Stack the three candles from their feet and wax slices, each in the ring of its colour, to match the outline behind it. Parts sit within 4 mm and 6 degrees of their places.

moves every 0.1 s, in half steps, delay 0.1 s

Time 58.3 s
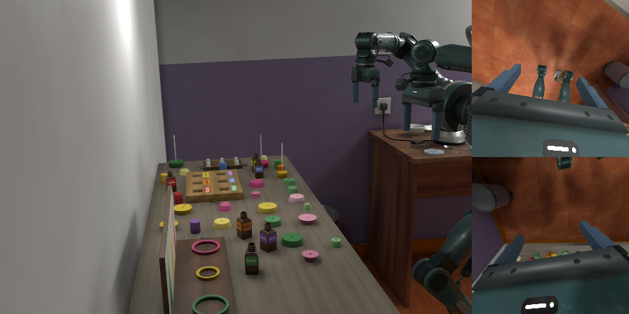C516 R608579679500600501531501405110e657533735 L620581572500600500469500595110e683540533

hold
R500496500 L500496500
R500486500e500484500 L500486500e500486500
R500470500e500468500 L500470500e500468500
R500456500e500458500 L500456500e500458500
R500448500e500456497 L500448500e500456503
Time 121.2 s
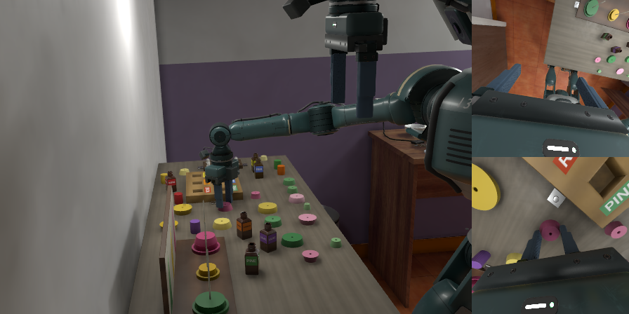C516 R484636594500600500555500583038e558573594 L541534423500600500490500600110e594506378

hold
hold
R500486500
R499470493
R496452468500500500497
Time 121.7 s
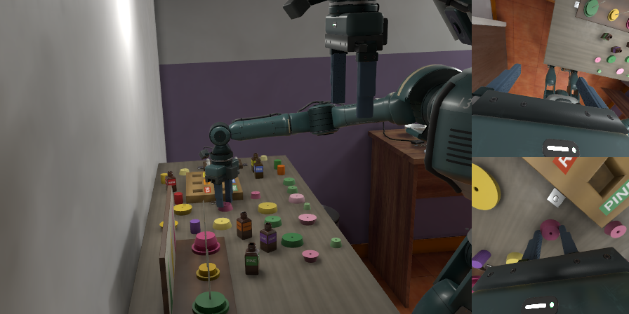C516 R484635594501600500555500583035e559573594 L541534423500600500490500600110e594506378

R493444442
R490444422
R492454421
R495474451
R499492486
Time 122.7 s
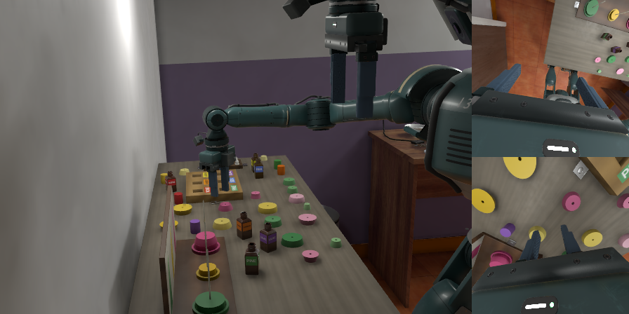C516 R482621578500600500554500584046e556569592 L541534423500600500490500600110e594506378

R515530572500480500500
R513526566500482500500
R511520547500486500500
R506510524500492500500
hold
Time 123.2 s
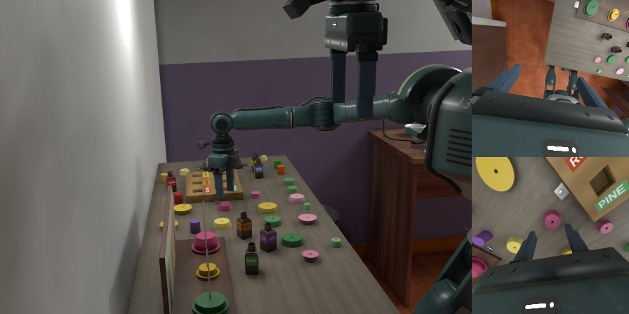C516 R485627593500600500541500591057e561571597 L541534423500600500490500600110e594506378

hold
hold
R500500500
R497508500500500500497
R493522498500500500496
R492536496
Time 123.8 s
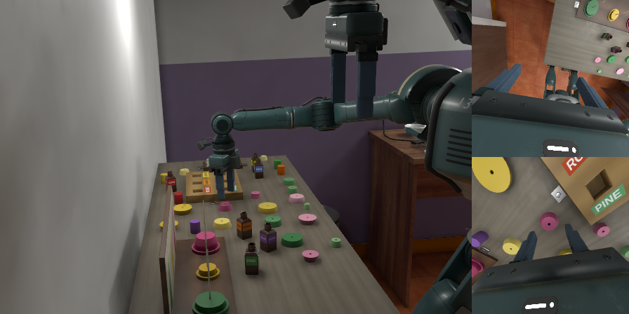C516 R485628594500600500540500592056e560571597 L541534423500600500490500600110e594506378

R494540499501500502497
R497534500
R500518500500500500497
R500508500
R500502500500500500497
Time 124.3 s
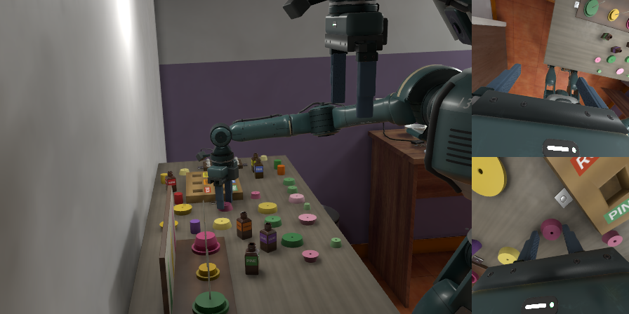C516 R484637594500600500540500592047e559574594 L541534423500600500490500600110e594506378

R500500500
hold
R500498500500500500497
hold
R500500500500500500497
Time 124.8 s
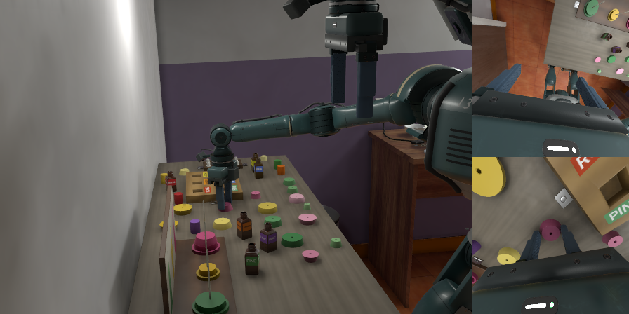C516 R484637594500600500540500592041e559574594 L541534423500600500490500600110e594506378

hold
R500500500500500500497
hold
hold
hold
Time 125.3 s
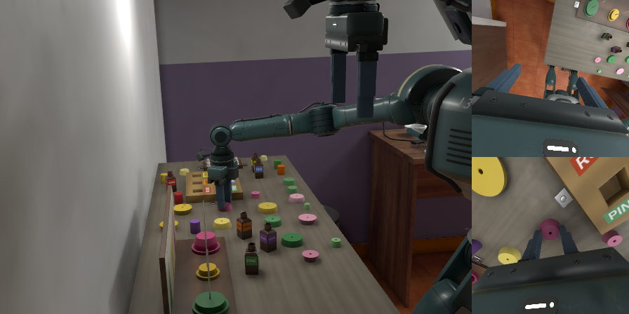C516 R484636594500600500540500592036e559574594 L541534423500600500490500600110e594506378

R502488499
R499472493
R495452471
R494444444
R490442422
R490448412e478480482
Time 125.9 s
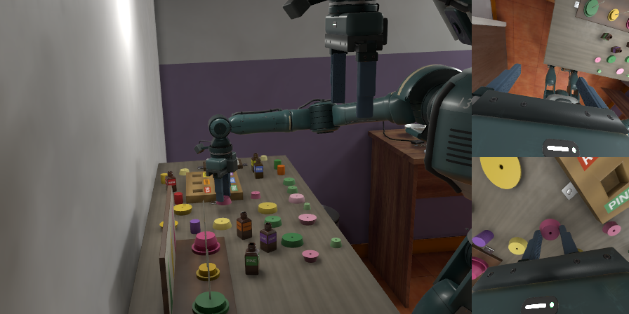C516 R483628587500600500540500592035e559572594 L541534423500600500490500600110e594506378

R489450407
R491450406
R491450406
R489452407
R489452407
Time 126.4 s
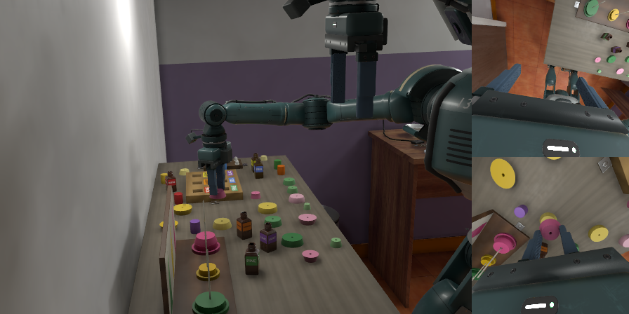C516 R481614563500600500540500592035e552567587 L541534423500600500490500600110e594506378

R489452407
R489452407
R489454407
R489466407
R490478409
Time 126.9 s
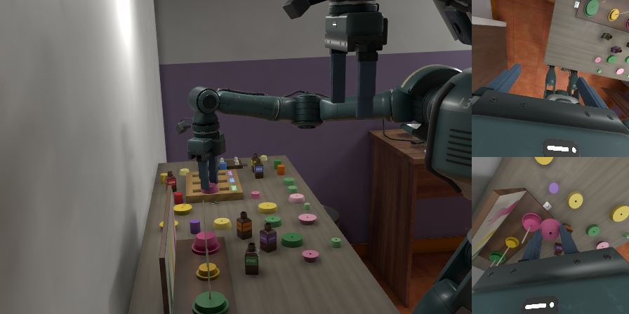C516 R478601538500600500540500592035e543563573 L541534423500600500490500600110e594506378

R492492431
R496500455
R498502478
hold
hold
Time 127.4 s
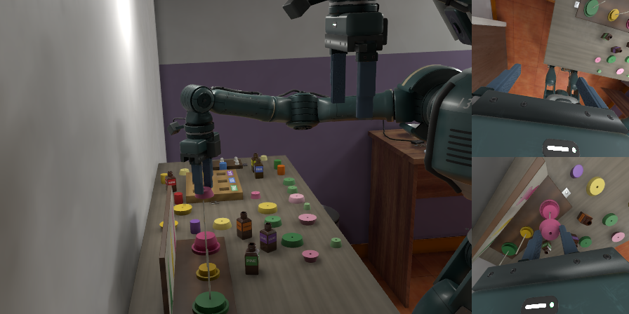C516 R476598522500600500540500592035e539560560 L541534423500600500490500600110e594506378

hold
R497510502
R494520505
R495532504
R498542501
R500558500e505522506
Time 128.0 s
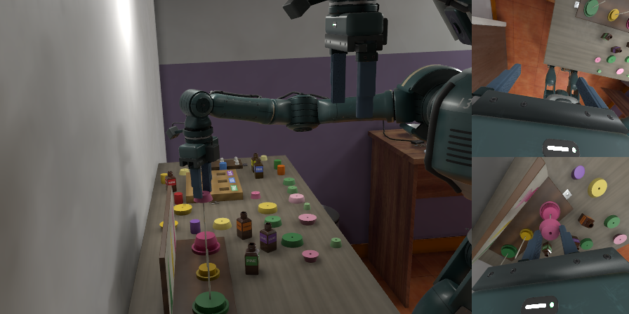C516 R475602523500600500540500592035e539562560 L541534423500600500490500600110e594506378

R501568502
R501574502
R500570500
R500554500
R500536500
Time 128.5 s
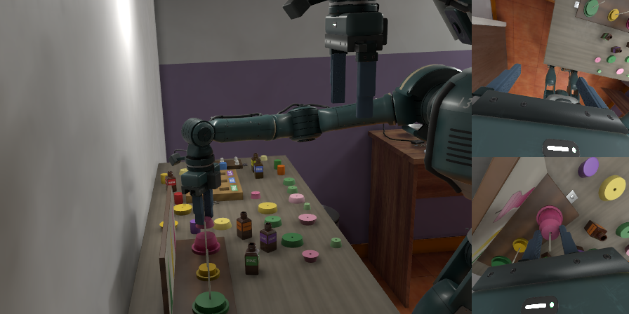C516 R475620523500600500540500592035e541570561 L541534423500600500490500600110e594506378

R500516500
R500506500500500500519
hold
hold
hold
